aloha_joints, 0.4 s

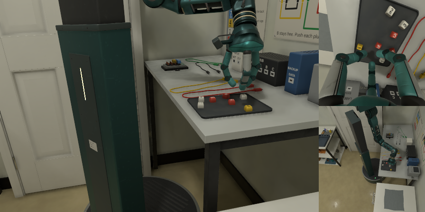R joints 73 6 85 -37 -78 -107, 122 -361 76, 1 1 -100, 79 61 1, 27, tips 0 -22 152, 18 11 153, -19 11 152. Torso joints 837. Base. Camera -521 -652 269, 67 65 -36, 68 -73 -4
[1.276, 0.108, 1.486, -0.654, -1.369, -1.869, 0.18, 0.000, -0.022, 0.152, 0.018, 0.011, 0.153, -0.019, 0.011, 0.152, 0.837, 0.000, 0.000, 0.000]

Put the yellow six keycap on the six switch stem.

[1.344, 0.231, 1.211, -0.691, -1.263, -1.740, 0.18, 0.000, -0.022, 0.153, 0.018, 0.011, 0.153, -0.020, 0.011, 0.152, 0.837, 0.000, 0.000, 0.000]
